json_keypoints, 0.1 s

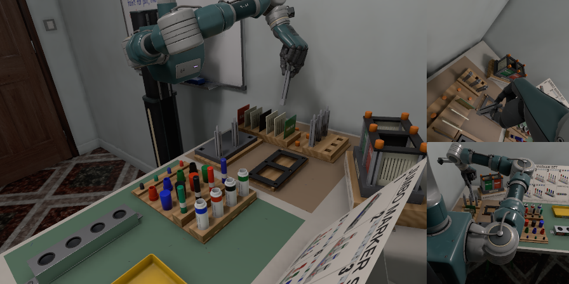R 537 56 256, -12 -16 -98, 99 -1 -12, 5, tips 15 32 124, 16 59 125, 7 45 64, -10 42 57, -22 41 52. Base. Camera 978 -740 490, -63 62 -46, 73 68 -8
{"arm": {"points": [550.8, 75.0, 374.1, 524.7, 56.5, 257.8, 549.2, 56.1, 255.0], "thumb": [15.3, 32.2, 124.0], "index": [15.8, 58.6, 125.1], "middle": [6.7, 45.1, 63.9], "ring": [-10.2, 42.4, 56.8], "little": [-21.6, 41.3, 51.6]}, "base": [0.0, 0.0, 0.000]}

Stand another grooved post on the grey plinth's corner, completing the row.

{"arm": {"points": [507.7, 53.1, 366.5, 476.6, 27.1, 253.1, 496.3, 26.6, 249.6], "thumb": [16.1, 39.7, 122.1], "index": [16.8, 51.8, 123.0], "middle": [6.6, 45.2, 63.9], "ring": [-10.6, 41.9, 57.2], "little": [-21.2, 41.3, 51.6]}, "base": [0.1, 0.0, 0.000]}
